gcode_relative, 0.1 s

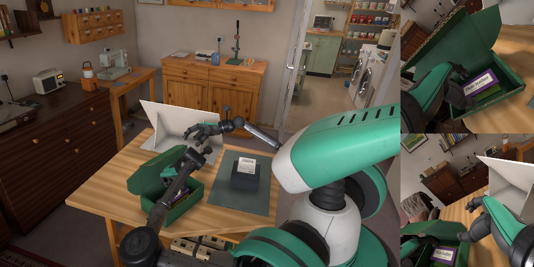R 656 -168 191, 6 90 -44, 100 -7 -1, 63, tips 15 8 125, 24 86 125, 6 86 125, -10 40 66, -22 39 59. L 557 19 101, 1 -1 -100, -100 -7 0, 59, tips 15 -10 124, 23 -84 126, 6 -84 125, -10 -40 66, -21 -39 60. Base. Camera -40 539 791, 59 -64 -49, -72 -69 3

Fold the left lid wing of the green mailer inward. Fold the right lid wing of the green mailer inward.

T1 G91 G1 X0.0 Y0.0 Z0.0 A0.0 B0.0 C0.0 S63.2
T2 G91 G1 X-3.1 Y18.1 Z8.1 A-3.0 B0.1 C-0.5 S59.7
